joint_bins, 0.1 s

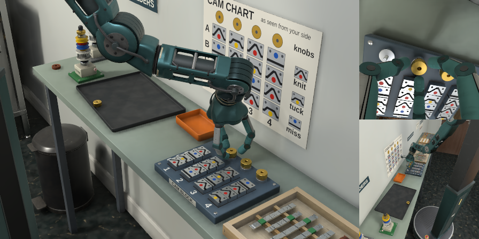R joints 2 26 53 35 -94 57, 512 47 52, 12 1 -99, 45 -89 5, 33, tips 0 -25 152, 21 12 153, -21 12 152. Torso joints 841. Base. Camera 462 -976 729, -7 86 -50, 100 7 -1

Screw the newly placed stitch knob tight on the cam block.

123 134 118 106 118 91 59 128 128 128 128 128 128 128 128 128 128 128 128 128
